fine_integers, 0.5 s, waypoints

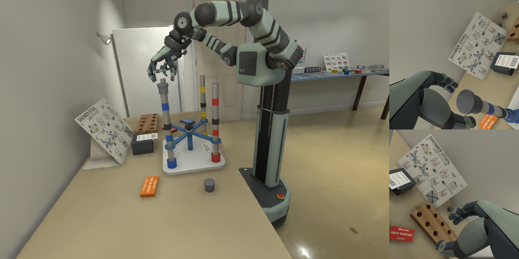R 478 -321 379, -1 1 -100, 97 -26 -1, 42, tips 13 12 104, 20 66 105, 5 67 105, -8 34 55. L 669 150 423, 0 0 -100, -84 54 -1, 58, tips 13 -4 104, 20 -74 105, 5 -75 105, -8 -34 55. Base. Camera 881 869 521, -39 -83 -40, -90 44 -5
47753,-32112,37928,-24805,-19076,89,4192,1258,1219,10408,2018,6649,10530,544,6692,10508,-822,3417,5520,66913,15021,42306,-14996,27585,-102,5798,1262,-388,10421,2005,-7439,10547,516,-7454,10545,-827,-3360,5542,0,0,0

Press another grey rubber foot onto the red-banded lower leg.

47718,-32086,37958,-24813,-19082,93,4275,1243,1232,10408,2015,6630,10529,540,6688,10502,-820,3420,5494,63356,23104,40398,-17831,25834,51,5891,1273,-453,10399,2034,-7528,10538,518,-7432,10543,-828,-3366,5499,-3,-4,0
